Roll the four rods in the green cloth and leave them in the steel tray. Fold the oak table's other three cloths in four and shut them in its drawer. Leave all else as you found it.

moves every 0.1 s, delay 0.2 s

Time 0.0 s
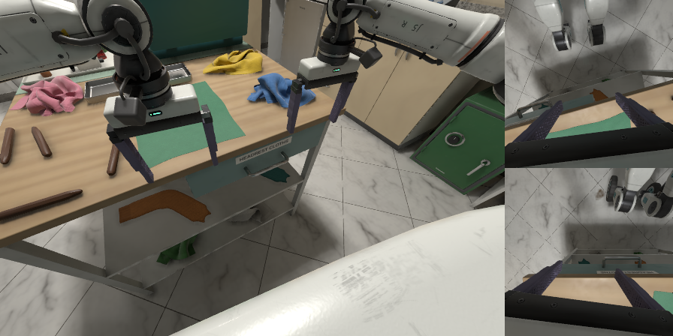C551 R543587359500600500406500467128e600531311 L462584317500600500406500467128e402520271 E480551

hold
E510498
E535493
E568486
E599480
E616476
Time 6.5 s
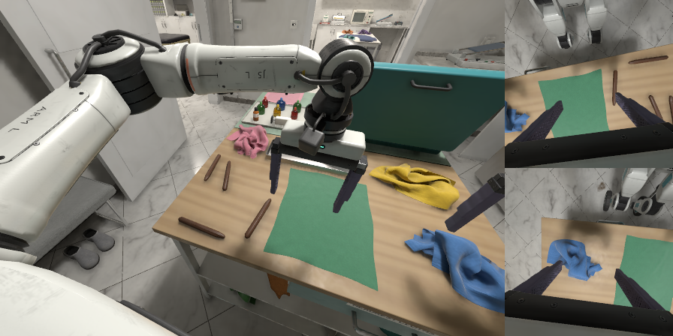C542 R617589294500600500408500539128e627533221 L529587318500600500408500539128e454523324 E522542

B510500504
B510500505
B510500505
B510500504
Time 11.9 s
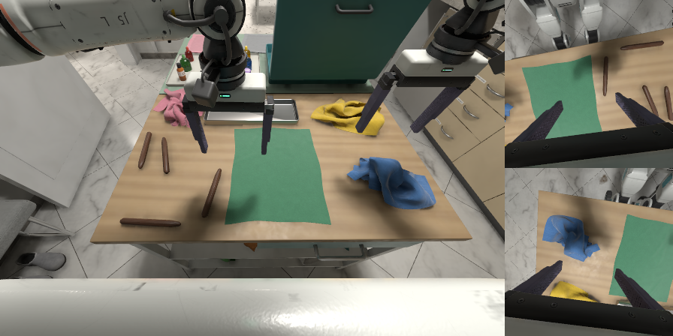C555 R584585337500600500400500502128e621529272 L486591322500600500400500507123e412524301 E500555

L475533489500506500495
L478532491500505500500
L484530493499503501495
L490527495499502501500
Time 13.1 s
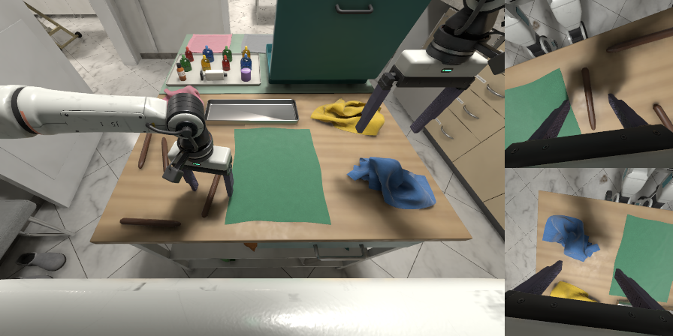C555 R584585336500600500400500502128e621529272 L471625316500600500402500519094e400540297 E500555

L500501500500500500495
hold
L500500500500500500495
hold
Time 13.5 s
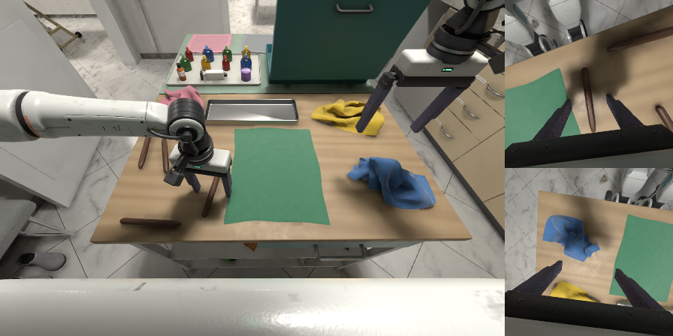C555 R584585337500600500400500502128e621529272 L471626316500600500402500519084e400540297 E500555

L500501500500500501495
hold
L499500500500500500495
hold
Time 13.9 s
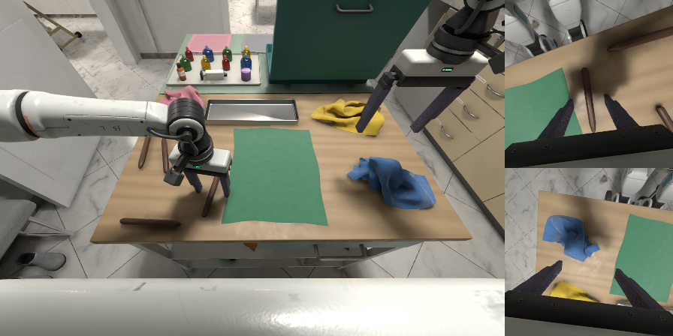C555 R584585337500600500400500502128e621529272 L471626316500600500402500519074e401540297 E500555

L500501500500500500495
hold
L500500500500500501495
hold
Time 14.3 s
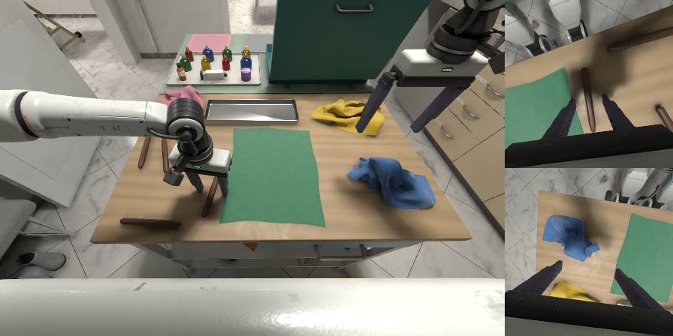C555 R584585337500600500400500502128e621529272 L471626316501600500402501519064e400540297 E500555

L500501501500500500495
hold
L499501500500500500496
L499500500
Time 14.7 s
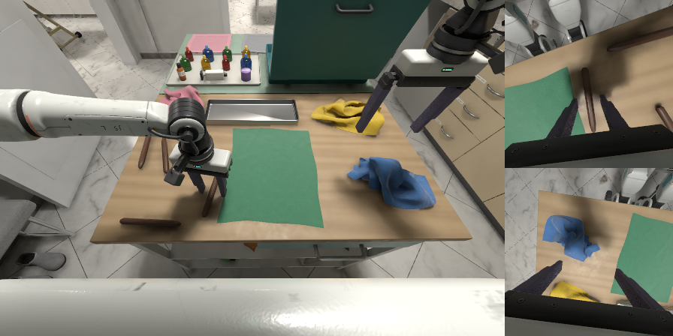C555 R584585337500600500400500502128e621529272 L471626316500600500402500519054e401540297 E500555

L500499500
L500498500
hold
L500498500
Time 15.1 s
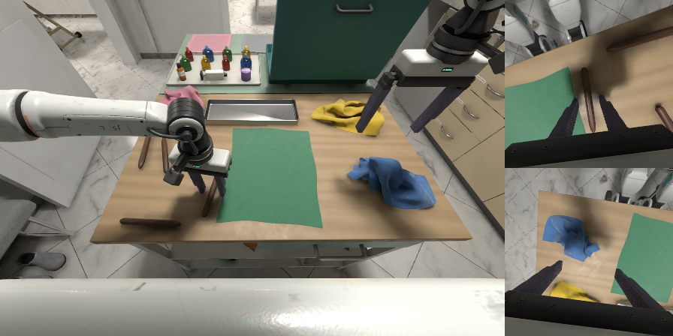C555 R584585337500600500400500502128e621529272 L471626316500600500402500519050e400540297 E500555

L500498500500500500483
hold
hold
hold
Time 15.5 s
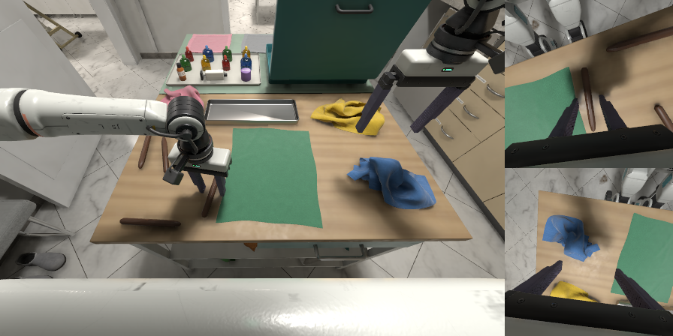C555 R584585337500600500400500502128e621529272 L471625316500600500402500519050e400540297 E500555

hold
hold
L500501500500500500484
hold
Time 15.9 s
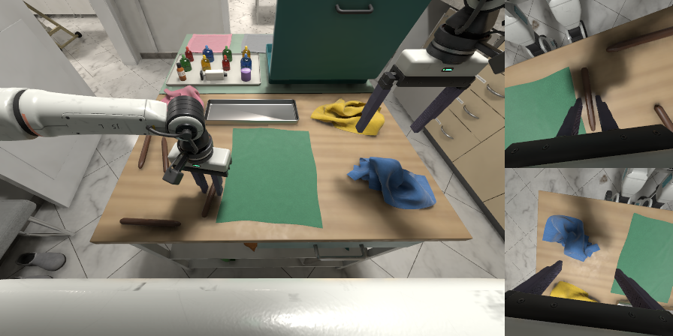C555 R584585337500600500400500502128e621529272 L471625316500600500402500519033e400540297 E500555

L500500500
hold
L500500500500500500483
hold
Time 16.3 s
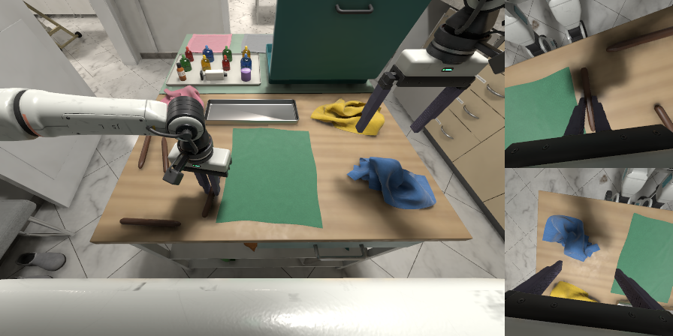C555 R584585337500600500400500502128e621529272 L471625316500600500402500519017e400540297 E500555

hold
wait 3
L500495500500498500500
L500490500500497500500
L500486500500496500500
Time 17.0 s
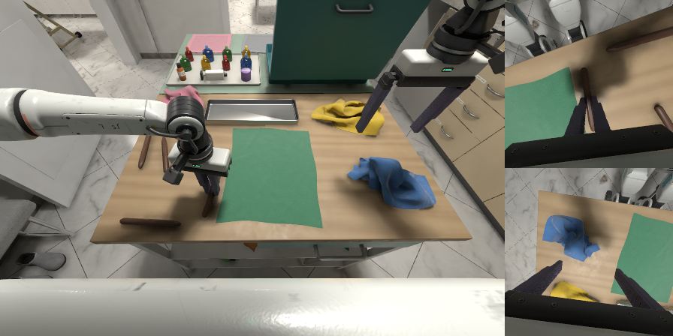C555 R584585337500600500400500502128e621529272 L471624316500600500402500518016e400539296 E500555

L500486500500496500500
L500488500500495500500
L501491500500494500500
L502495501500493500500
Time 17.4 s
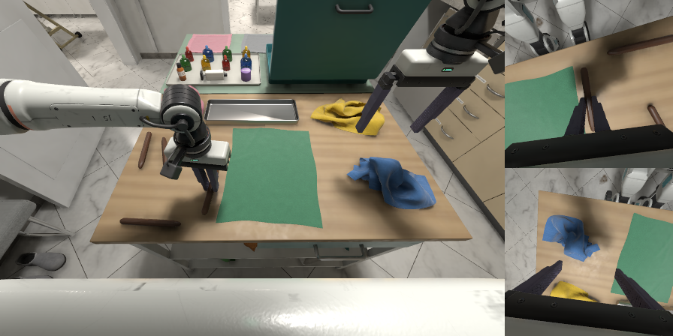C555 R584585337500600500400500502128e621529272 L471618316500600500401500512016e399537296 E500555

L503498501500492500500
L506499501500490500500
L509500502500487500500
L512501502500485500500
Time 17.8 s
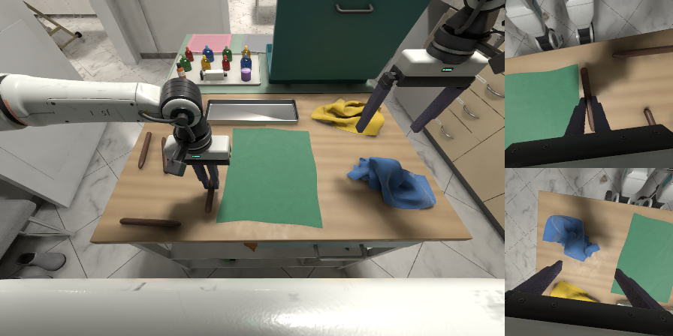C555 R584585337500600500400500502128e621529272 L472617316500600500400500499016e401536297 E500555

L515501502500484500500
L516500503500483500500
L517500504500482500500
L518500504500482500500
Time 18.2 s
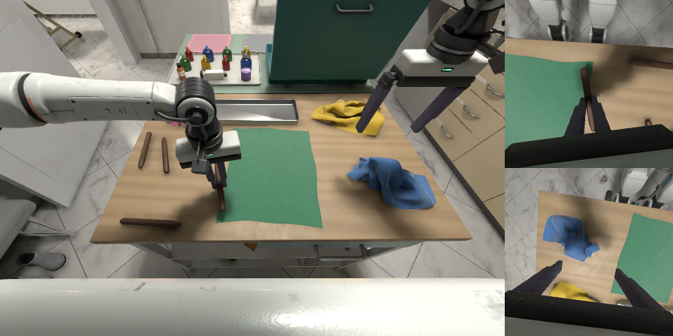C555 R584585337500600500400500502128e621529272 L479617317500600500403500474016e407537300 E500555

L518500503500483499500
L518501503500483499500
L519501504500482500500
L519501504500482500500
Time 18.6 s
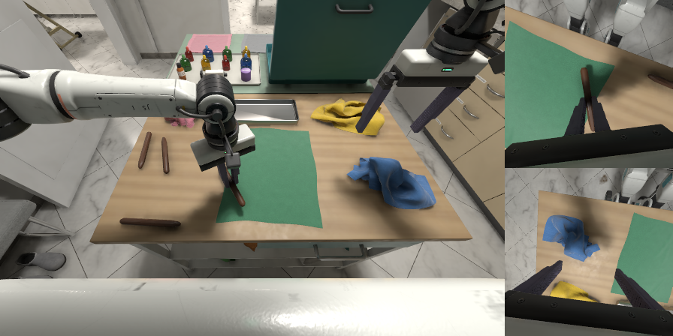C555 R584585337500600500400500502128e621529272 L487617319500600500414500449016e414538303 E500555

L519500503501482500500
L519500503501483499500e519497505
L519501504500483499500e518498504
L519501504500482500500e518503503
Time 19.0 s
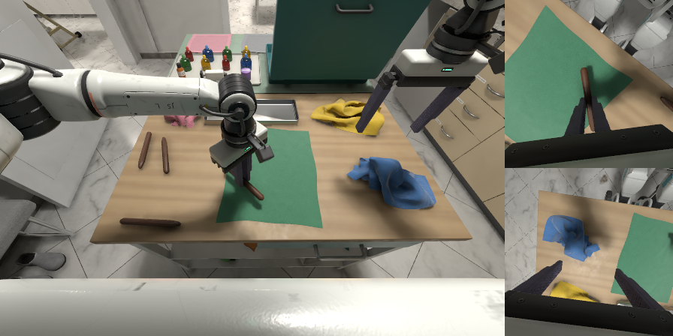C555 R584585337500600500400500502128e621529272 L495617320500600500431500427016e423538305 E500555

L519501504500482500500e520504503
L519502504501483500500e518503502
L519501504501483499500e518502502
L517501503500483499500
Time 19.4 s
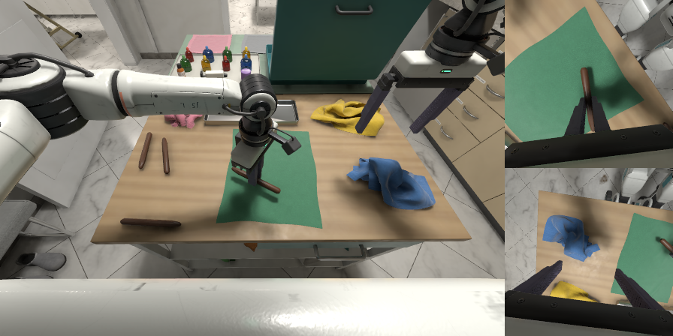C555 R584586336500600500400500502128e621529272 L504619322500600500454500411016e431541306 E500555

L515502502500484500500
L514501503500487500500
L511502502500489500500
L508502501500491500500
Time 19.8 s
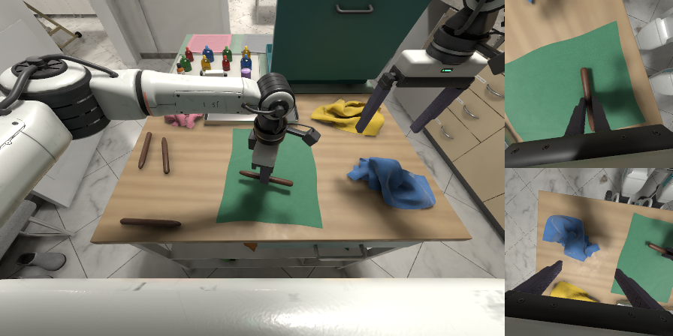C555 R584585337500600500400500502128e621529272 L511619323500600500476500403016e438541306 E500555

L506502501501493500500
L503503501501494500500
L501505500500496500500
L501507500500497499500
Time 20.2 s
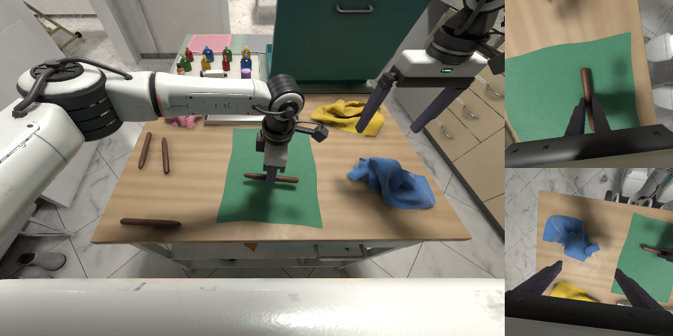C555 R584585337500600500400500502128e621529272 L513620323500600500488500401016e441542306 E500555

L501508500500498499500
L500507500500498500500
L500506500
L500503500500499500500
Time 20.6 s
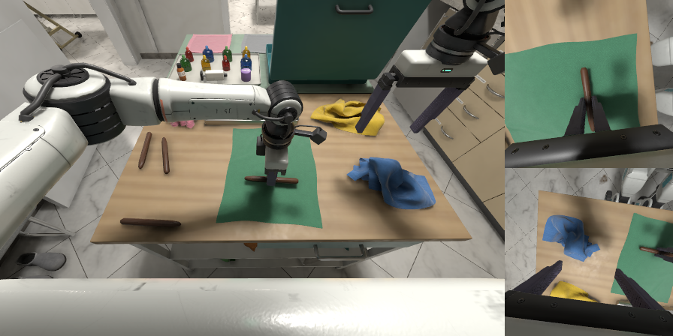C555 R584585337500600500400500502128e621529272 L514624323500600500492500400016e441544306 E500555

L500501500
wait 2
L500500500500500500510
hold
L500500500500500500519
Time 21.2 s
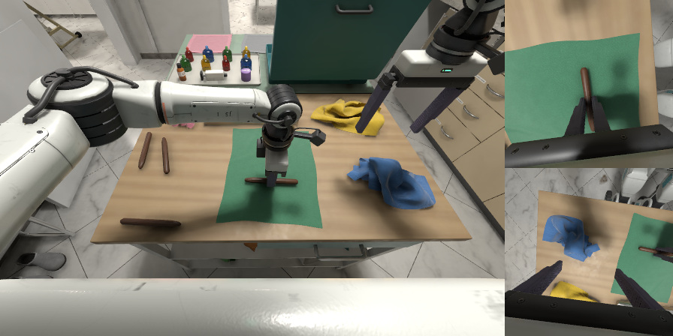C555 R584585337500600500400500502128e621529272 L514624323500600500493500400016e441544306 E500555

hold
hold
hold
hold
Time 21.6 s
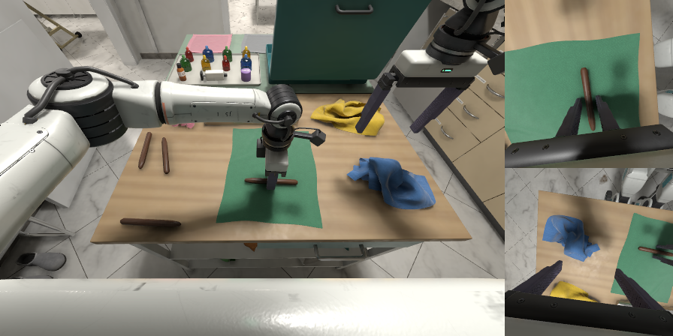C555 R584585337500600500400500502128e621529272 L514625323500600500493500400035e441544306 E500555

hold
L500492500
L500485500
L500483500
L499486499
L494492498
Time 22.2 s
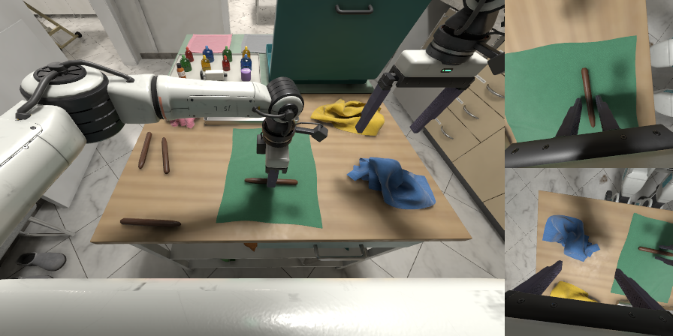C555 R584585337500600500400500502128e621529272 L514619323500600500493500400035e441541306 E500555

L487498495
L476500491
L467500488500500500503
L458500485
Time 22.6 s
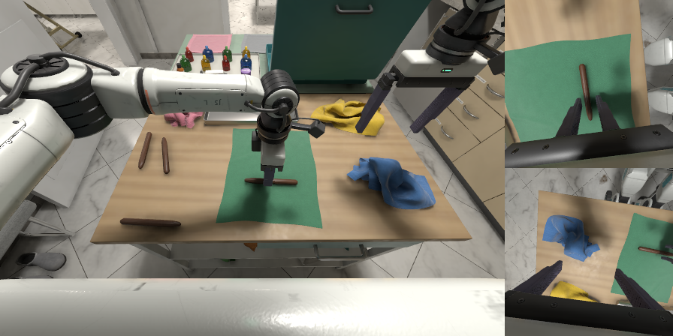C555 R584585337500600500400500502128e621529272 L508617321500600501493501400035e434540306 E500555

L453501482499500501500
L451501481
L451500481
L450500481
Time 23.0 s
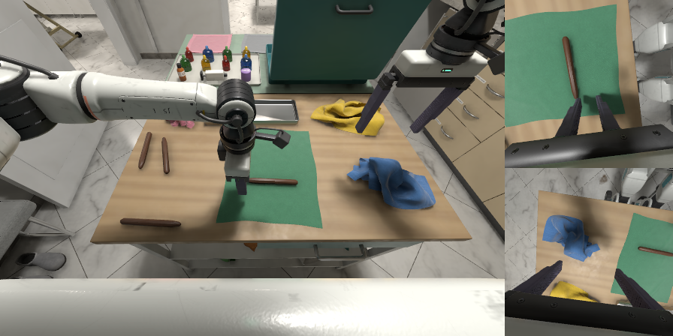C555 R584585337500600500400500502128e621529272 L488617314500600501493501400038e414539302 E500555

L450501481
L450501482e454496471
L451501481e456496467
L451501481e457497462
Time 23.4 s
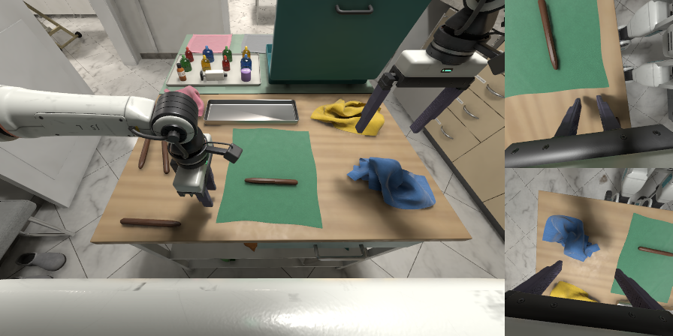C555 R584585337500600500400500502128e621529272 L465617306500600501493501400038e392538292 E500555

L452501482499500501503e461498459
L456501483e467498459
L460502485
L469502488
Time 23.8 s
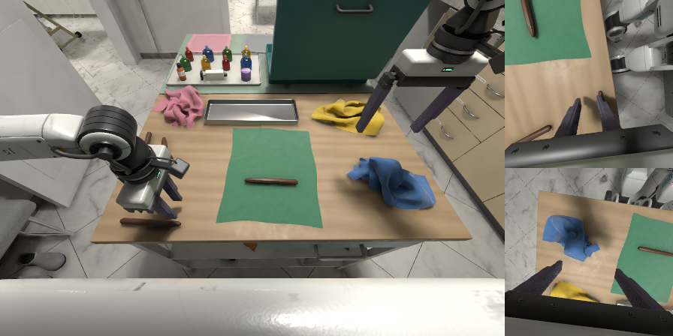C555 R584585337500600500400500502128e621529272 L444618298500600500493500400038e375537273 E500555

L478504491
L487509495
L492513497
L495514498
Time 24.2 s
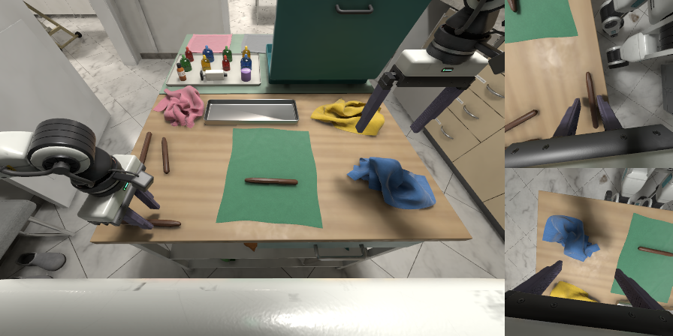C555 R584585337500600500400500502128e621529272 L434620294500600500493500400041e368537262 E500555

L497513499
L499507500
hold
L500500500
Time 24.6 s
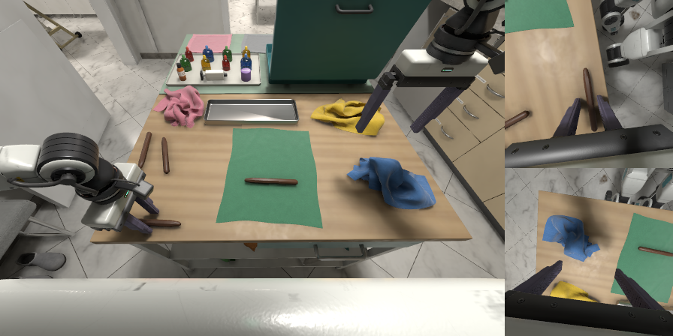C555 R584585337500600500400500502128e621529272 L432625294500600500493500400041e368539261 E500555

L500500500500500500486
hold
hold
hold
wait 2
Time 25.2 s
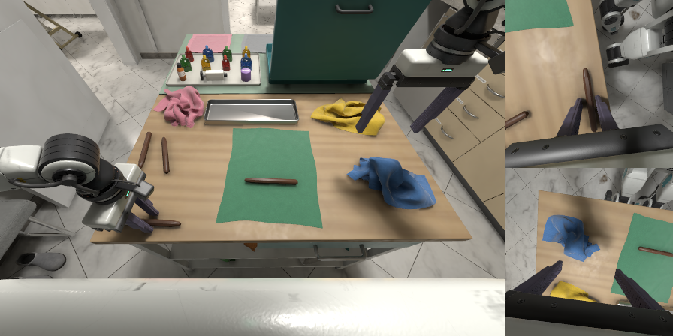C555 R584585337500600500400500502128e621529272 L432625294500600500493500400027e368539261 E500555

L500500500500500500487
hold
L500500500500500500492
L500500500500500500492
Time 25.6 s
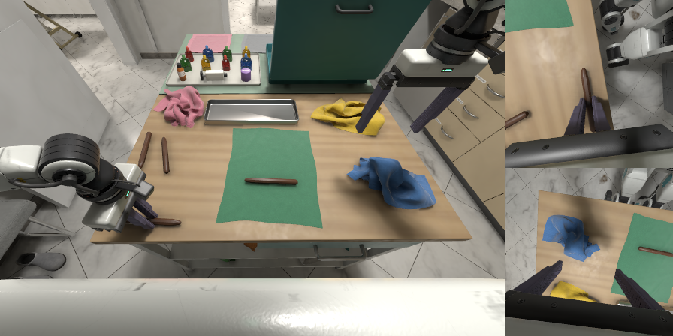C555 R584585337500600500400500502128e621529272 L432625294500600500493500400016e368539261 E500555

L500500500500500500492
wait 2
L500493500
L500487500
L500485500
L501487501
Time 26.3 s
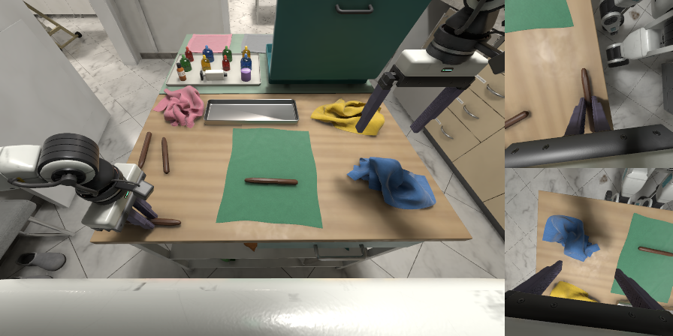C555 R584585337500600500400500502128e621529272 L432623294500600500493500400016e367538261 E500555

L504491501
L510495503
L519498506
L526499509e516496531
